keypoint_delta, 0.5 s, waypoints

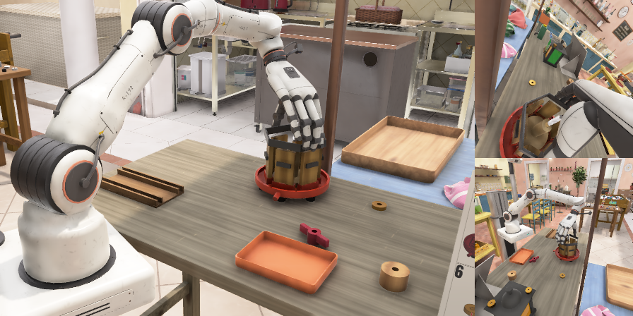R 169 424 1244, 0 100 0, 56 0 -83, 136, tips 21 -21 173, 30 152 175, 5 151 178, -18 151 172, -40 144 147. Base. Camera 589, 1 37 93, 100 -2 0

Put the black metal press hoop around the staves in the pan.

R500512498501499502501500502t499512503i500494502m500495501r500497501l500501500 B500500500
